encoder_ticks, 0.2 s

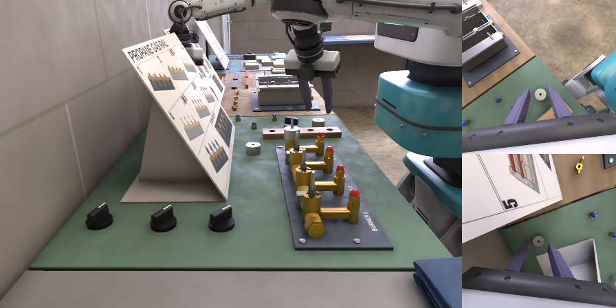R joints 105 26 -125 48 -56 75 133, 632 -274 55, 5 10 -99, -88 48 1, 47. L joints 98 -9 -98 96 107 -54 158, 241 -220 59, -24 -40 -88, -86 51 1, 47. Torso joints 293. Base. Camera 431 757 316, 5 -93 -37, -100 -4 -3
3242,2343,626,2598,1415,2898,3559,47,3161,1951,934,3137,3269,1432,3849,47,293,0,0,2048

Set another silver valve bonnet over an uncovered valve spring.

3244,2342,624,2602,1412,2888,3572,47,3159,1952,932,3141,3263,1441,3858,47,293,0,0,2048
